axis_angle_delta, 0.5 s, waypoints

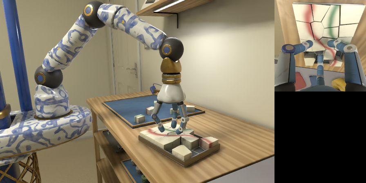R 409 -407 65, -1 0 -100, 95 -32 -1, 44, tips 0 -30 146, 26 15 146, -26 15 146. Base. Camera 64 -911 310, 40 89 -19, 91 -42 -4

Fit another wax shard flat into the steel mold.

position: 10.5 13.8 1.1; rotation: -0.01 -0.02 -1.00 32.8; gripper: 4.4; thumb: 0.0 0.0 0.0; index: 0.0 0.0 0.0; middle: 0.0 0.0 0.0
base: 0.0 0.0 0.0
